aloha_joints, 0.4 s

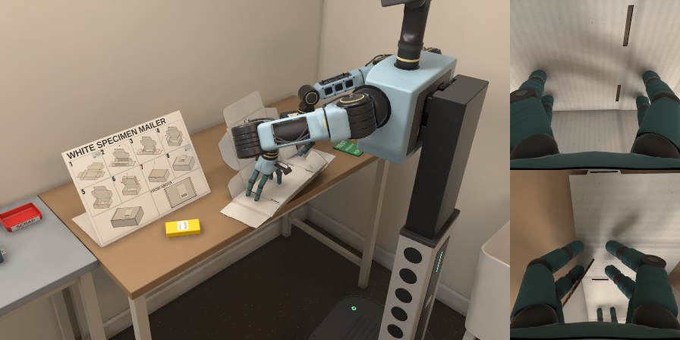R joints 62 41 -87 92 74 -66 -133, 474 -143 29, 2 18 -98, -100 -6 -3, 25, tips 19 -21 131, 19 21 131, -19 21 131, -19 -23 132. L joints 72 38 -106 103 61 -66 -15, 432 129 17, 13 0 -99, -1 100 0, 112, tips 19 66 131, 19 -67 131, -19 -66 131, -19 66 131. Torso joints 800. Base. Camera -428 1284 991, 52 -67 -53, -78 -62 1
[1.260, 0.666, -1.851, 1.806, 1.059, -1.150, -0.255, 1.00, 0.019, 0.066, 0.131, 0.019, -0.067, 0.131, -0.019, -0.066, 0.131, -0.019, 0.066, 0.131, 1.087, 0.723, -1.525, 1.598, 1.290, -1.154, -2.317, 0.23, 0.019, -0.021, 0.131, 0.019, 0.021, 0.131, -0.019, 0.021, 0.131, -0.019, -0.023, 0.132, 0.800, 0.000, 0.000, 0.000]

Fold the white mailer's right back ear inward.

[1.246, 0.664, -1.859, 1.797, 1.039, -1.131, -0.249, 0.90, 0.020, 0.052, 0.134, 0.019, -0.050, 0.136, -0.019, -0.066, 0.131, -0.019, 0.066, 0.131, 1.083, 0.578, -1.636, 1.796, 0.838, -1.252, -1.856, 0.22, 0.019, -0.021, 0.131, 0.019, 0.021, 0.131, -0.019, 0.021, 0.131, -0.019, -0.020, 0.131, 0.799, 0.000, 0.000, 0.000]
